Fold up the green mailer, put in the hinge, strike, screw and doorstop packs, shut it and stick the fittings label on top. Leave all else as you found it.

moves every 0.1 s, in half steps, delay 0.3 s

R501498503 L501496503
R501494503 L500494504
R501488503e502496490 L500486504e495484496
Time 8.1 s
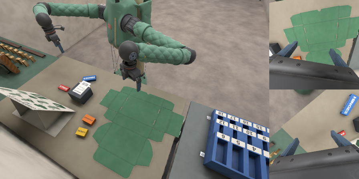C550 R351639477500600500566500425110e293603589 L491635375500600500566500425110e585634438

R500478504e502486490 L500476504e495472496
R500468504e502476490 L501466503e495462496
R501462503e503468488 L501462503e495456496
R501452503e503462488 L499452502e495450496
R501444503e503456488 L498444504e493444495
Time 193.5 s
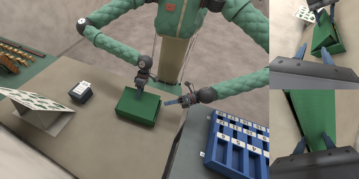C550 R502667378484590460465457417056e415598479 L536655354405531499526581552050e707610390

R514526537
R505530518
R499526506e506510496
R499518502
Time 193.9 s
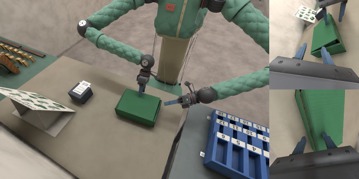C550 R506671386483590459465456417058e414602481 L536655354405531499526581552050e707610390

R499510502
R498504504
hold
hold
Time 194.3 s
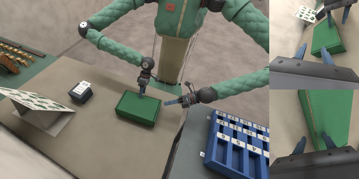C550 R506676387483590459465456417058e415604482 L536655354405531499526581552050e707610390

hold
R500490504 L494496508502498496500
R501478507 L493494512501498492500
R500468509 L493492512501498492500e479460473
R500466509 L494492513501496492500e483458475
R501466507 L493494517502496490500e474446469
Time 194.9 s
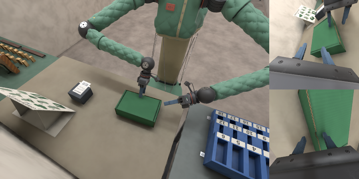C550 R506676387483590459465456417058e415604482 L536656355405532499526581553050e707608389

R501466507 L490492518502496490500e467438466
R501468507 L490492518504496491500e466436468
R500468509 L495494522504498491500e472448475
R494458513497500501500 L496492524506498487500e480482487
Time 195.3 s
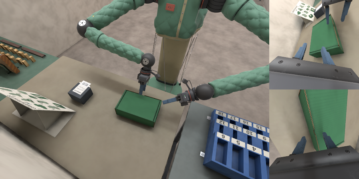C550 R507669389483590459465456417058e413600482 L535655357408538497530578555050e703591381

R490452518 L495492522505492485500e491512496
R489450519497502501500 L492492523503490484500e488524497
R488454519499498502500 L490490524505492483500e483518493
R481470518508488497500 L486488531508490477500e473508486
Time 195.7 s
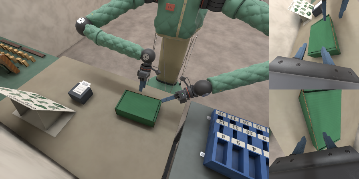C550 R506661390483589458465455418058e411596483 L534654360411546496535573559050e701586379

R480488522517476492500 L482488536508486471500e459502478
R477496523520472489500 L480486537510486467500
R477496523519472486500 L479488532511486465500
R478494521515472485500 L480488522510486467500
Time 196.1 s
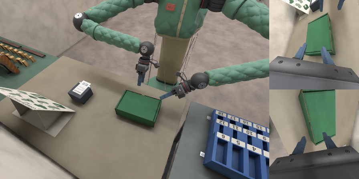C550 R504654394484590459468457416058e409592487 L533652364418557493540566564050e699589379

R479494524514472482500 L477490512510486467500
R479496524513474480500 L473492501509486469500
R477498523512474477500 L470494494510486467500
R477500523509476474500 L468496484510486467500
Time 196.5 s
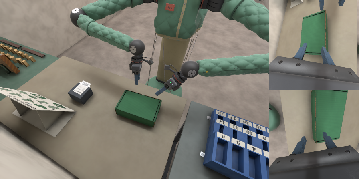C550 R498653398503596472486472405058e402588498 L527650370438577490547548574050e684585371

R475498522506478472500 L464496473510486467500e397472470
R474498524500480470500 L461500465510486467500e391474474
R474500524497482468500 L458498460510486467500e385476478
R476498520495484467500e489520556 L458500460510486467500
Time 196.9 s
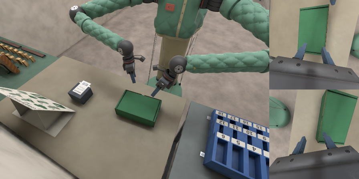C550 R494653402522596481499481402058e399588507 L522650368456589490548532581050e670580366

R478498521493486466500 L459498458510486467500
R477494518488490468500 L464496458509486469500
R477498518484494467500 L467498461508488471500
R476494516481498468500 L481498479505492483500
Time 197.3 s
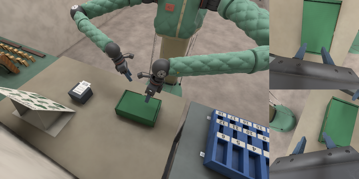C550 R487653407549586485508478403058e395592525 L511650359484599495545512589050e643573361

R476494516480500472500
R476494516477502473500
R477494514476506474500
R472496514474510475500
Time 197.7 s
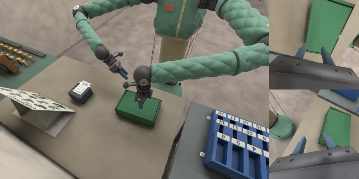C550 R482653410566572479506466406058e394597537 L505650352501600500539499592050e630572361

R468496512473512477500
R466496513474514480500
R468496512475516483500
R483496508484510491500
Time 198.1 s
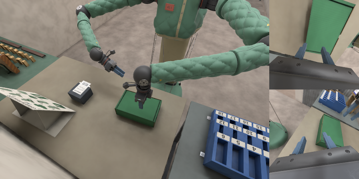C550 R476652413577552464494450414058e395602552 L506650352500600500539500592050e630572361

R497496503494504498500
hold
hold
hold
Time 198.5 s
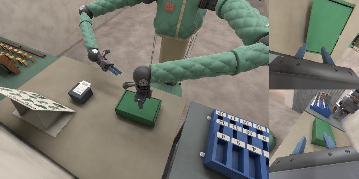C550 R469652416578536449480438424058e396605564 L505650352500600500539500592050e630572361

hold
R504496502 L506494502
R506496501
hold
